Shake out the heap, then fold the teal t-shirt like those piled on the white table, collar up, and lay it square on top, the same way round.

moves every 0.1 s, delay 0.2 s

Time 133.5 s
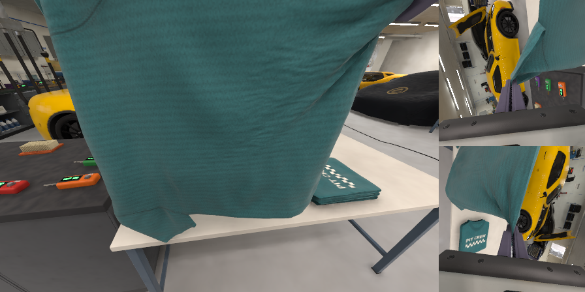C529 R560486312484557581489418556004e618501232 L432459314491545589505589455003e391488254 E507529

R500517514 L500517514499500500500
R500516520e502505504 L500516520
R501515523e500504505 L500515523
R501515523 L500514523
R500515522 L500515522
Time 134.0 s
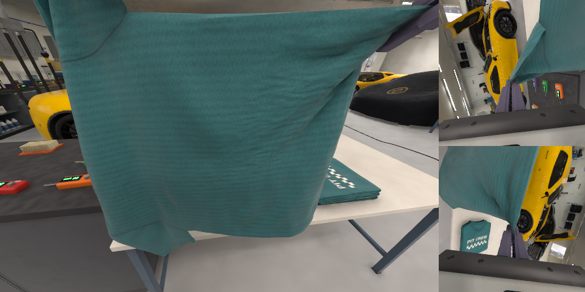C529 R560495318484558580488418556004e619505234 L432468320491546588505589454003e388493258 E507529

R500515520 L501516521
R500516519 L501516519
R500517518 L500516518
R501517517 L500516517
R500516517 L500517517
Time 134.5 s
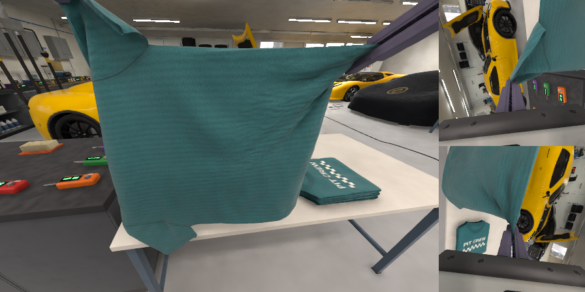C529 R560504330484558580488418556004e620508238 L432476332491546588505589454003e385498262 E507529

R500516518 L500517517
R500517518e500504505 L500517518
R501517517e500504504 L500517518
R501516517e500505506 L500516518
R501516518e499505508 L500516518
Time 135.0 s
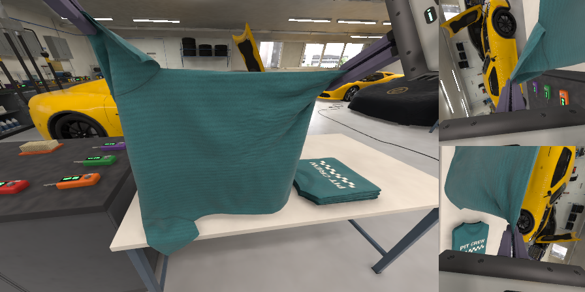C529 R560513339484557580488418556004e620511242 L432486342491546588505589454003e383503265 E507529

R500516519 L500515518
R500515519 L501515518
R500514519 L500514519
R500513519 L500513520
R501512520 L500513521e501503504
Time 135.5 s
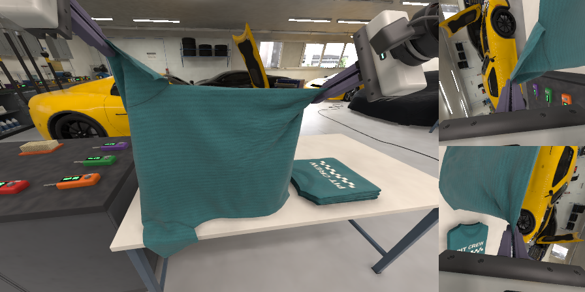C529 R560522349484557580489418556004e618514247 L432495352491547588505588454003e383508268 E507529

R501513521 L501512521
R500512521 L500511521
R500511521 L500512521
R500511522 L500512521
R501512521e493502510 L500511521
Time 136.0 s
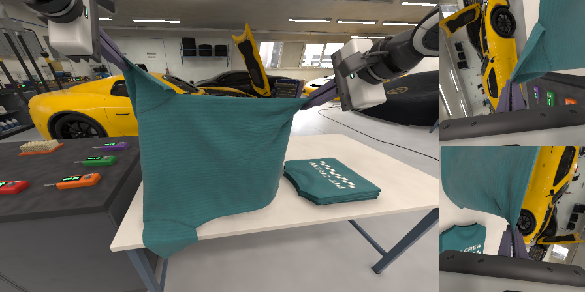C529 R560529361484558580488418556004e615516253 L432502363491547588505588454003e384510272 E507529

R501513520e493502510 L500512521
R500512520e493503510 L500513520
R500513520 L501513520
R501514520 L500514520
R500514520 L500514519
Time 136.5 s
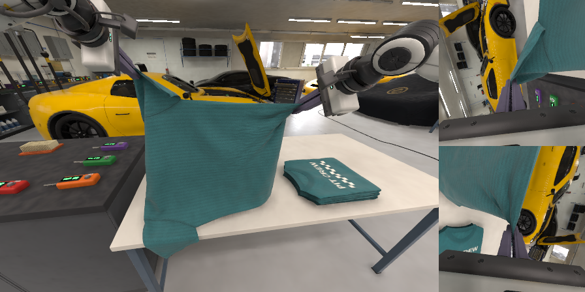C529 R560535372484558580488418556004e611518259 L432508375491547588505588454003e386513276 E507529

R500514519 L500514519
R500514519 L500514519
R501515519 L501515519
R501515519 L501515519
R501515518 L500515519e505503506
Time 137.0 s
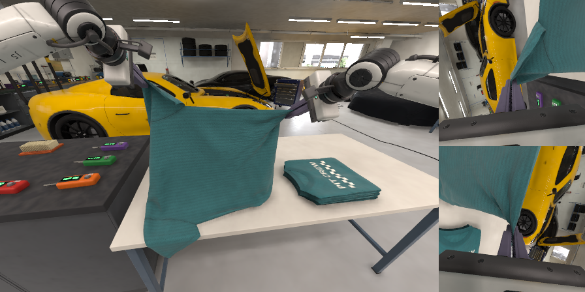C529 R560543383484558580488418556004e607522266 L433516385491547588505588454003e389516280 E507529

R500516518 L500516518e505503506
R500516518 L500516518e506504507
R501515517 L500516517
R500514516 L500514515
R500511513 L500511512
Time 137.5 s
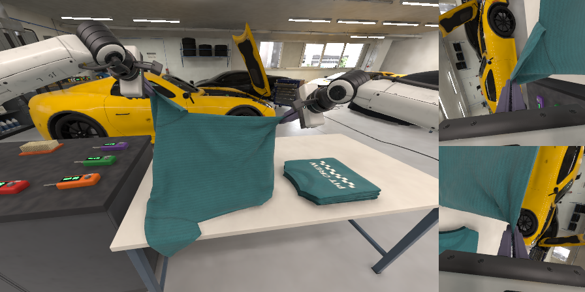C529 R561552393484558580488418556004e601526272 L433525396491547588505588454003e392519284 E507529

R500509508 L500509509
R500505505 L500505505
hold
hold
hold
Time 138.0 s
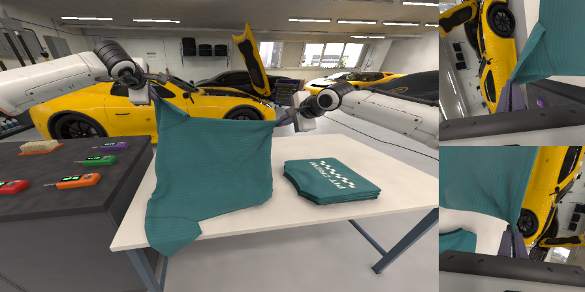C529 R561557399484557580488418556004e598529275 L433530401491546588505589454003e393520286 E507529

hold
hold
hold
hold
hold
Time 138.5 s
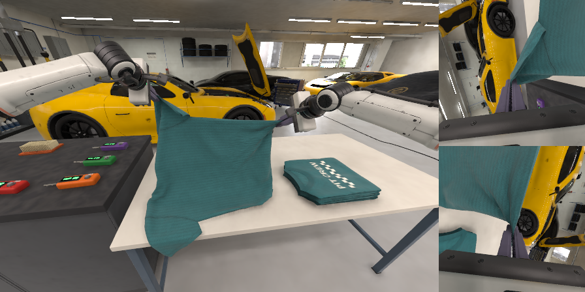C529 R561557399484557580488418556004e598529275 L433530401491546588505589454003e393520286 E507529

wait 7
R500500499
R500500498 L500500499 B501500500
R500500497 L500500497 B503500500
R500500497 L499500497 B504500500
R500500496 L499500496 B504500500
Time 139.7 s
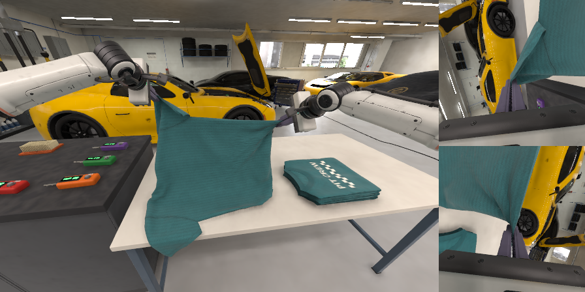C529 R561557398484557580489418556004e599529275 L433530400491546588505589454003e393520286 E507529

R499500495 L500499494 B505500500
R499500493 L500499493 B506500500
R499500493e505495495 L499500494 B507500500
R499500492 L499500493 B508500500
R499499491 L499499491 B509500500
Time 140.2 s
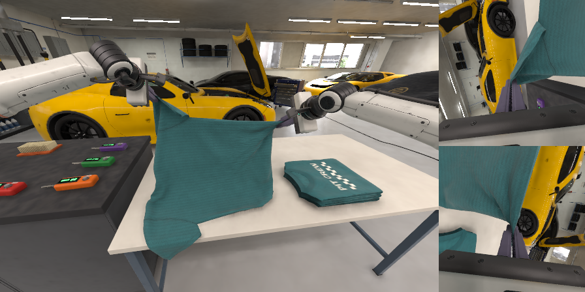C529 R561557395484557580488418556004e601528273 L432530398491546588505589454003e391521284 E507529

R499500490 L499500490 B510500500
R499500490 L499500490 B510500500
R498500489 L498500489 B511500500
R498500487 L498500487 B512500500
R499500487 L499500487 B513500501
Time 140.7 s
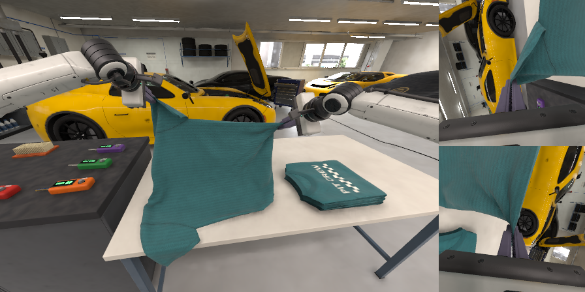C529 R560557390484557580488418556004e605527270 L432530392491546588505589454003e387521282 E507529

R499500487 L499500487 B513500501
R498500486 L498500486499500500500 B514500500
R498500485 L498500486 B514500500
R498500485 L498500486 B515500500
R498500485 L498500485e492498491 B515500500
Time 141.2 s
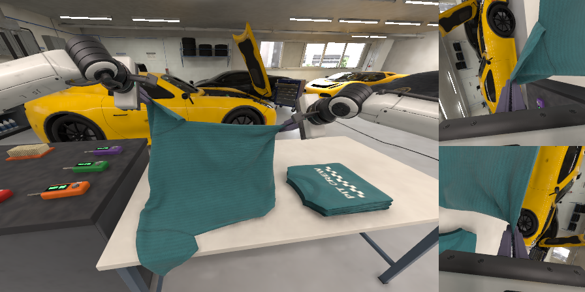C529 R559557383484557581489418556004e610526266 L431530385491547588505588454003e384522278 E507529

R498500484 L498500484 B516500500
R498500483 L498500483 B516500500
R498500484e507496490 L498500484 B517500500
R498500484 L498500484 B517500501
R498501483 L497500483 B517500501
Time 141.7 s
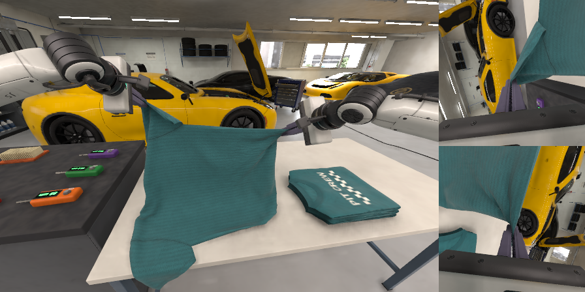C529 R558557374484557581489418556004e614526261 L430530376491547588505588453003e379522274 E507529

R498500483 L497500483 B517500500
R498500483 L498500483 B517500500
R498500483 L498500483 B517500500
R497500482 L498500483 B517500500
R498500482 L498500483 B517500500
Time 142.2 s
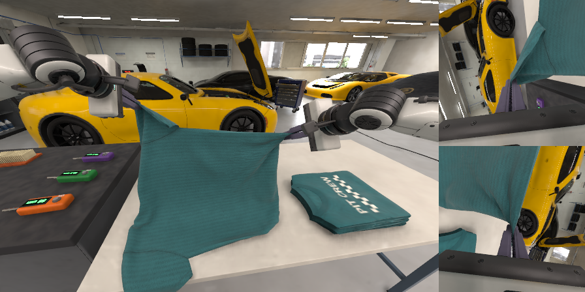C529 R557557365484557581489418556004e618526255 L429530367491547588505588454003e375524269 E507529

R498500483 L498500483 B517500500
R498500484 L498499483e493500490 B517500500
R498500484 L498499484e494499490 B517500501
R497500484 L497500484 B516500501
R498501484 L498501484 B516500500
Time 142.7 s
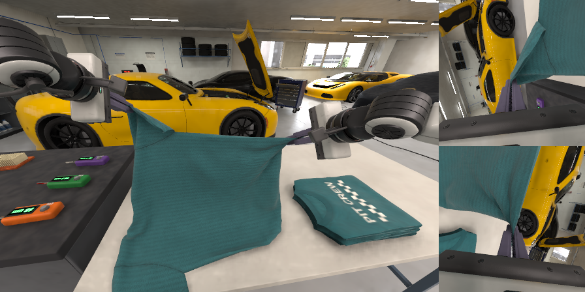C529 R556557356484557581489418556004e621526251 L428530358491547588505588454003e372525264 E507529

R499500484 L499500485 B515500500
R499500485 L499500485 B515500500
R498500486e503497493 L498500485 B514500500
R498500486 L498500486 B514500500
R498500486 L498500487 B513500500
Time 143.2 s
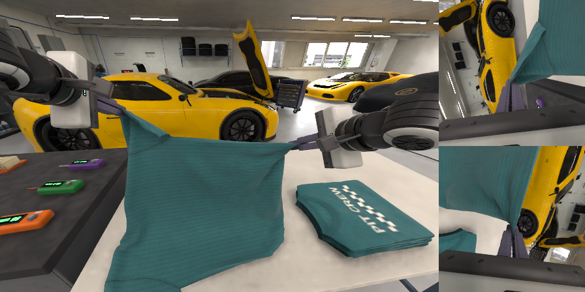C529 R555557347484557581489418556004e624526246 L427530349491547588505588453003e369526260 E507529

R498500488 L499500488 B513500500
R499500489 L499500489 B512500500
R499500489 L498500489 B511500501
R499500489 L498499489 B510500501
R498500490 L499499490 B510500500
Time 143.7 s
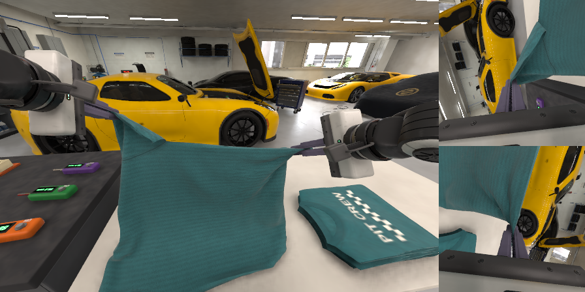C529 R554557340484557580489418556004e625526243 L426530342491547588505588453003e367527257 E507529

R499500491 L499500492 B509500500
R499500493 L499500493 B508500500
R499500493 L499500493 B507500500
R499500493 L499500493 B506500500
R500500495 L499500495 B505500500
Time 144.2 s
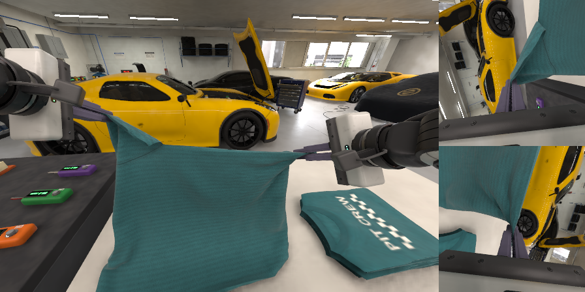C529 R553557335484557580488418556004e626527240 L425530338491547588505588453003e366528255 E507529

R500500496 L500500496 B504500500
R499500497 L500500497 B503500500
R499500498 L499500498 B502500500
R500500498 L499499498
hold
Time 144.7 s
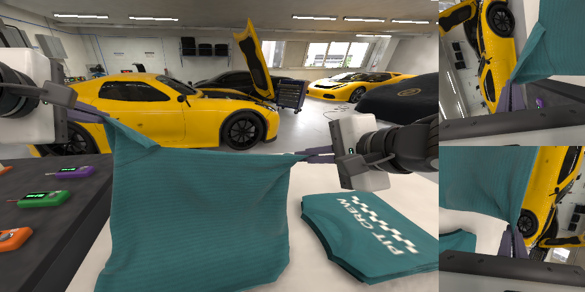C529 R553557333484557580489418556004e627527239 L425530335491547588505588453003e366529254 E507529

hold
hold
hold
E501504
E505523
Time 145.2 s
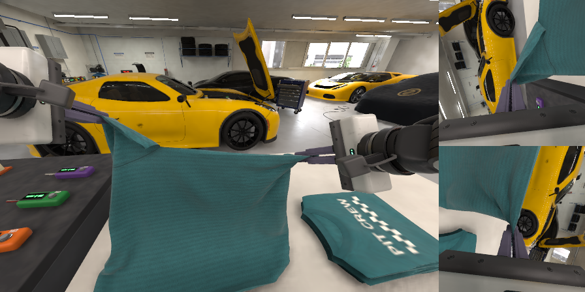C529 R553557333484557580489418556004e627527239 L425530335491547588505588453003e366529253 E507529

E511551
E516573
E517574
E512553
hold
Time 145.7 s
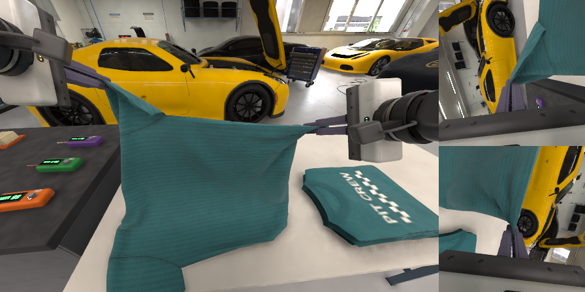C544 R559550332488557581492418557004e628521234 L431523341496547588502588453003e368522262 E510543

hold
hold
hold
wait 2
R500501501499500500500 L500501502499500500500
R500502503 L500502505498499501500
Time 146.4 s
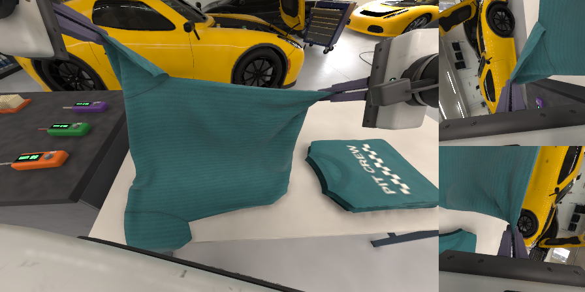C549 R561548332490557581493418557004e628518232 L433521343497547588501588453003e368520266 E511549

R500504506498501500500 L501504510497498502500
R501506508498502500500 L501506513496498502500
R501507509498502500500 L501507515495498503500
R500507509497502500500 L501507516495497503500
R500507510497502500500 L501507517495497503500
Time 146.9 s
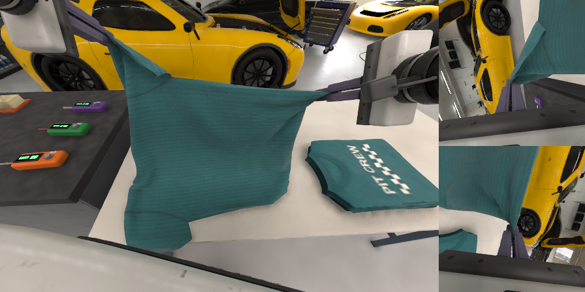C549 R561550335492560580494420559004e626518236 L434523349493553585500585447003e372517271 E511549

R501507510497502500500 L501508517494497503500
R501507510498502500500 L501508517494497503500
R500508510498501500500 L501507516495497503500
R501507510497501500500 L501507516495497503500
R500507510497502500500 L501507517494497503500
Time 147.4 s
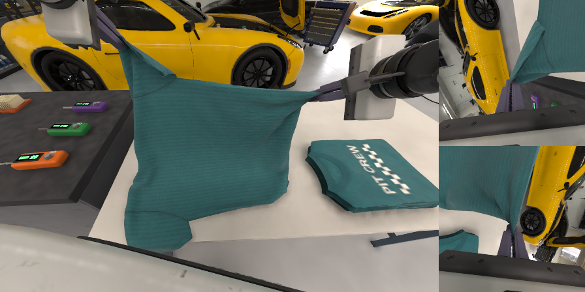C549 R561554340495564577496423564004e624517242 L434527358485561578499579438003e379513279 E511549

R500507510497502500500 L501507517494498503500
R501508510497502500500 L502507516495498503500e514492511
R501507509497502500500 L501507516495497503500
R501507509498502500500 L501506516495497503500
R501507510498502500500 L501507516495497503500
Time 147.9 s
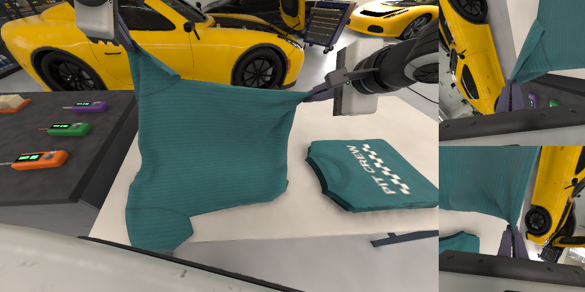C549 R562559346497568573498427568004e621517248 L435532367478568570498571430003e387510287 E511549

R500508510497502500500 L501507517495497503500
R500508510497502500500 L501506517494497503500
R500507510497502500500 L501506516494498503500
R501506509 L501506515495498503500
R501505508498501500500 L501505513497498503500
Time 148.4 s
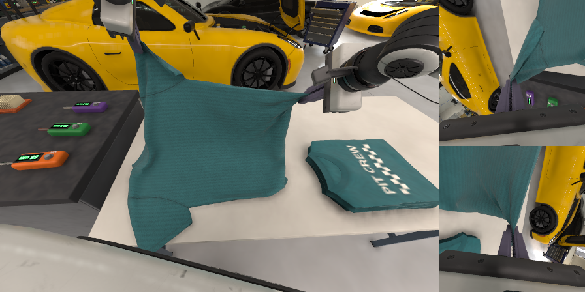C549 R562563351500572570501430572004e617517254 L435535376470574560498563422003e397508294 E511549

R500504506 L501504510498498502500
R500503504499501500500 L501503506498499501500
L500501503
hold
hold
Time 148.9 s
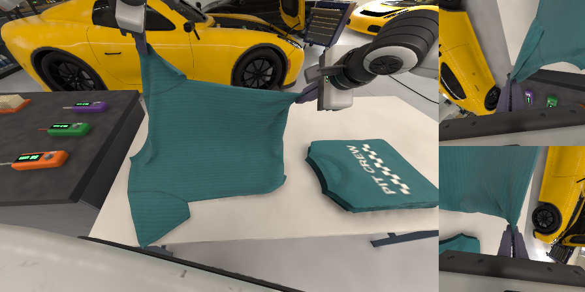C549 R562565354501573568502432573004e615517256 L436537381467576556498559419003e403507297 E511549

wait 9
R500503503 L500502502
R500506506 L500505505
R500510509501500500500e497501504 L500510509501500500500
R500512512502500500500 L500513511502500500500
R500514515502500500500 L499515512503501499500
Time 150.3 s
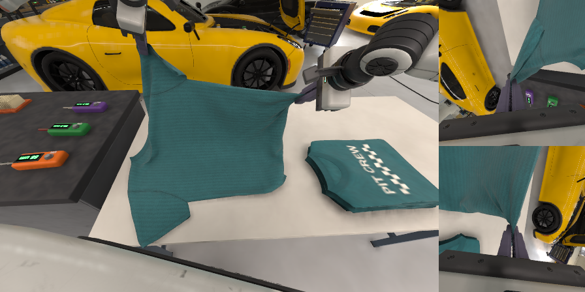C549 R562567356501573568502432573004e614518257 L436539382467576556498559419003e403508298 E511549

R501517516502500500500 L499516514503501499500
R501518516502500500500 L499518515503501499500
R501517516502500500500 L500518515
R500517516503500500500 L500517514503500499500
R500517516 L500517513503501499500
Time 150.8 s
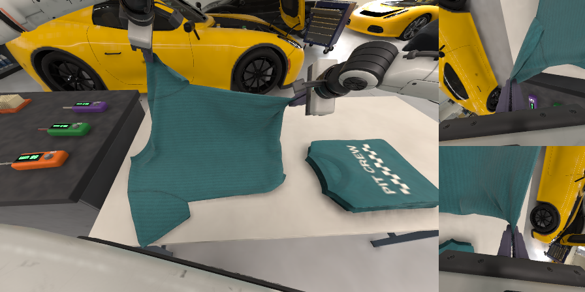C549 R562575364501571571502429571004e612522262 L435548390468573560498563422003e403513299 E511549

R500517516502500500500 L500518513503501499500e500506502
R500516516502500500500 L500518514503500499500
R501517516503500500500 L500518514503501499500
R501517516503500500500 L500519513
R500517516 L499518513502501499500
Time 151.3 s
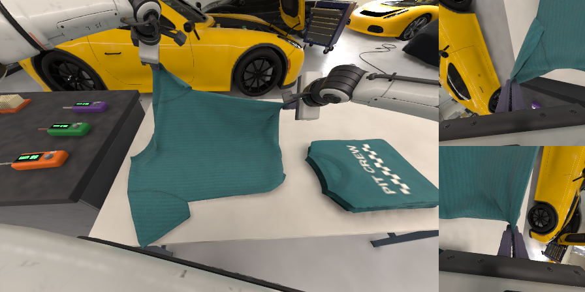C549 R562584373501568574502426568004e608529266 L435557397470571564498567425003e403518301 E511549

R500516516502500500500 L500518513503500500500
R500516516 L500519513502500500500
R501518515e490508508 L501519513
R501517515e488506510 L500520512
R500517515 L500520512
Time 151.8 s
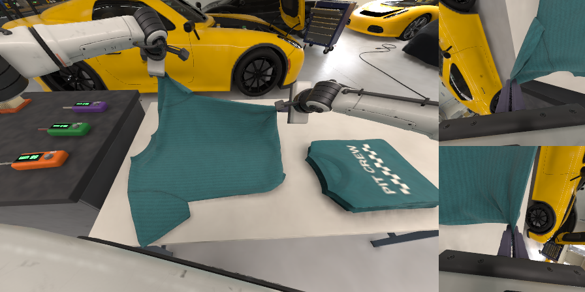C549 R562594382501565576501424565004e603534271 L435568404471569566498569428003e406523303 E511549

R500517515 L500520512
R500517515 L499520512
R500516515 L500521511
R500516515 L500521511
R500516515 L500521511
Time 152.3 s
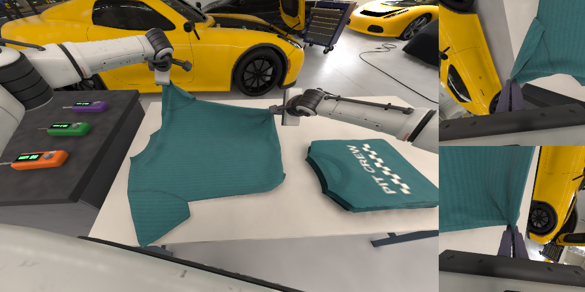C549 R562603391501565576501424565004e595540276 L435579411471569566498569428003e411529306 E511549

R500517515 L500521511
R500515514 L500519510
R500513512 L500517509
R500510509 L500513507
R500507506 L501508505
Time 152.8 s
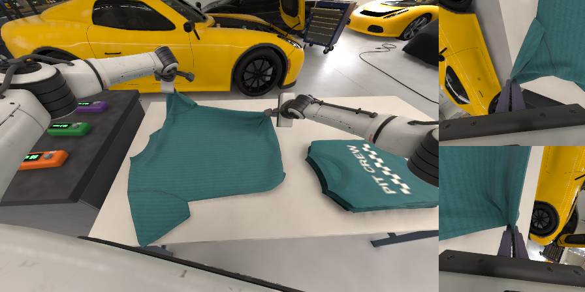C549 R562612398501565576501424565004e586546280 L435590417471569566498569428003e417535308 E511549

R500503503 L500504502
hold
hold
hold
hold
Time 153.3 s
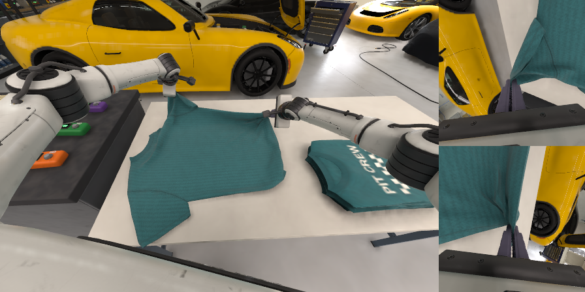C549 R562614401501565576501424565004e583548281 L435593419471569567498569428003e419536309 E511549

hold
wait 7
R502500500 L502500500
R504500500 L505501501
R507500500 L508501502
R510500501 L509502502
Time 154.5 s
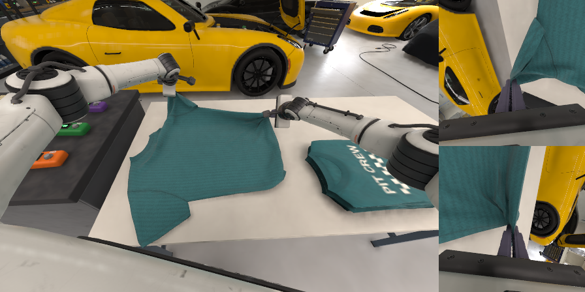C549 R563614401501565576501424565004e584548281 L436593419471569567498569428003e419536309 E511549

R511500501 L511502502
R512500501 L513502503
R513500501 L513502503
R513500500 L513502502
R512500500 L512502502
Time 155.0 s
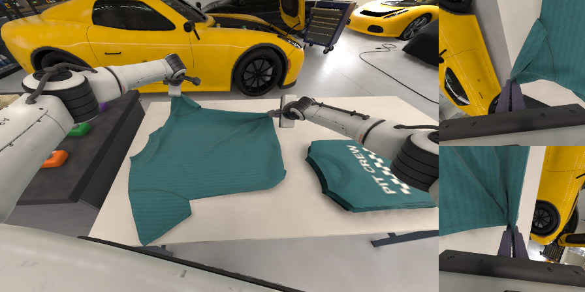C549 R568614401501565576501424565004e586548280 L442594420471569566498569428003e426537310 E511549

R510499501 L510502503
R508500501 L508502502
R505500500 L505501501
R503500500 L502500501
hold
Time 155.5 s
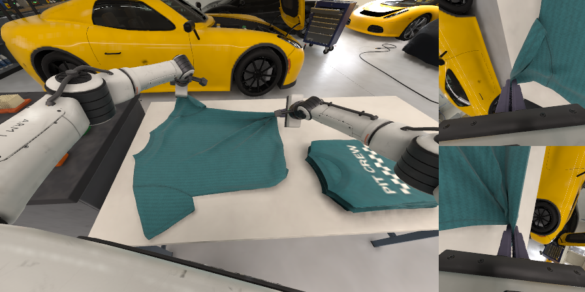C549 R574615401501565576501424565004e587549279 L447595421471569566498569428003e432539311 E511549

hold
hold
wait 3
R500498499 L500496497
R500497498499501500500 L499492494
R500496496 L498487491e484486499
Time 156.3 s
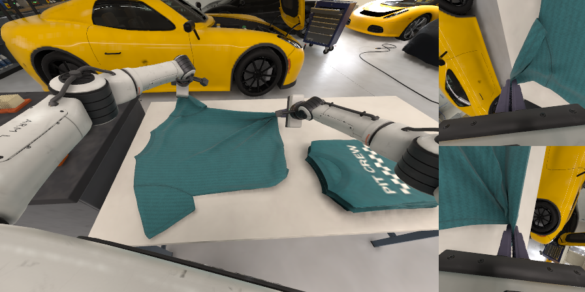C549 R574614401501565576501424565004e587549279 L447595421471569567498569428003e431538310 E511549

R499495494498500500500 L498484488
R500494493498500500500 L498482485
R499494493498500500500 L498482483
R499494493498500500500 L498483482
R499494494497500500500 L498485482
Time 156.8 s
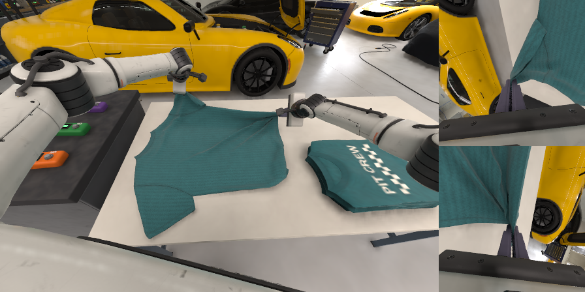C549 R574612398502567574502426567004e591546278 L446586414471569567498569428003e421531309 E511549

R499496494e504490498 L498488482
R499497493498500500500e505491498 L499490482
R500497493498500500500 L499492482
R500498494497500500500 L499494481
R499499494 L499498481
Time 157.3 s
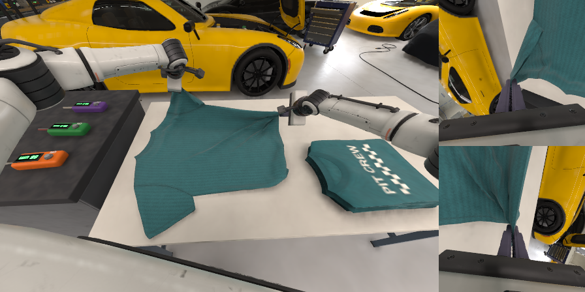C549 R574609395502570571502428570004e593542277 L446580404471569567498569428003e412527306 E511549

R499499494 L499500481
R500500494 L499502480
R500501495 L500503479
R499501495 L500506478
R499501495 L499508478
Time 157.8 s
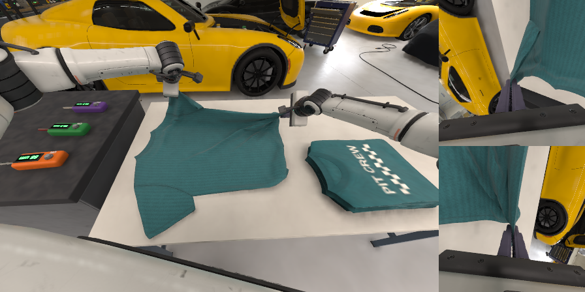C549 R574609392502571570502430571004e596541276 L445580393471569567498569428003e405526303 E511549

R500501495 L499509478
R500502495 L499510478e489499494
R500502495 L499511478
R499502495 L500510479
R500501495 L499511480
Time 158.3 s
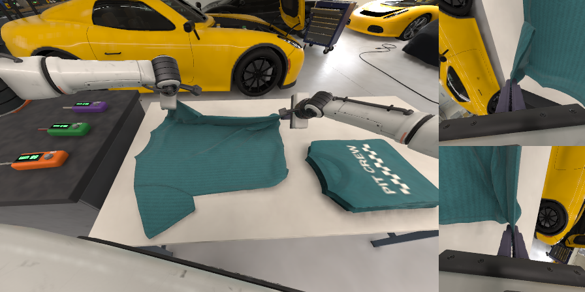C549 R573610389502571570501430571004e598541274 L445584381471569567498569428003e399527300 E511549

R500502494 L499512480
R500502494 L500512481e491515496
R499502494 L500512482e490524496
R500503495e502499500 L499513482e492526495
R500504494 L499514483500500500500e494526495
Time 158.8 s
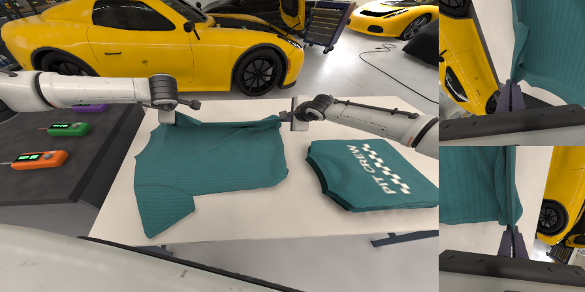C549 R573610386502571570501430571004e600540273 L445591370471569567498569428003e395534298 E511549

R500504494 L500515484e493526494
R499504494 L499516484e495523494
R499506494 L499517484e495524493
R500505495 L499517485e498525493
R500506494 L500518485e497525492
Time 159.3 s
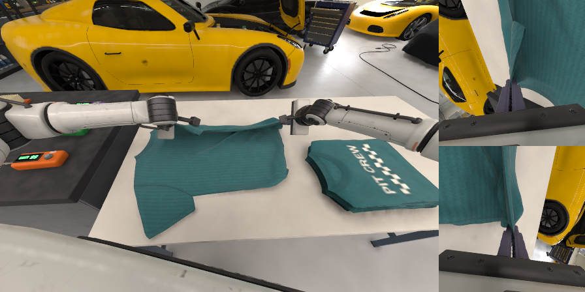C549 R573613383503571570501430571004e602541271 L444599361472569567498569428003e392547295 E511549

R500506494 L500518485e498522492
R499506494 L500518486e498520492
R499506494 L500518487e499519492
R500507494 L500519488e499520491
R500508493 L500519488e499520490
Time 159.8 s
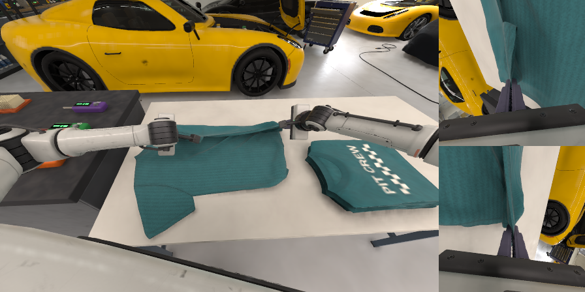C549 R573616380502571570501430571004e604542270 L444609353471569567498569428003e391559291 E511549

R500508494 L500518489e499518490
R500507495 L500515491e499514492
R499505496 L500511494499500500500e499508495
R500504497 L500508496
L499504499499500500500
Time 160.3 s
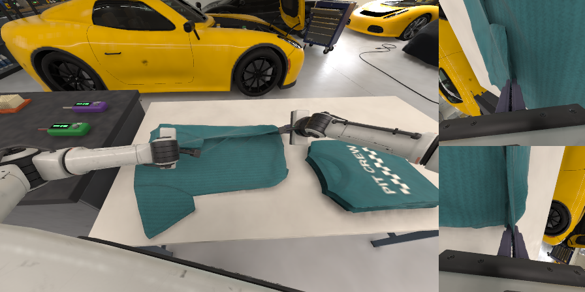C549 R573620377502571570501430571004e605544269 L444618348472569566498569427003e390567286 E511549

hold
hold
hold
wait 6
R500501499 L500502499499502498500
R500502498 L501504499498504495500
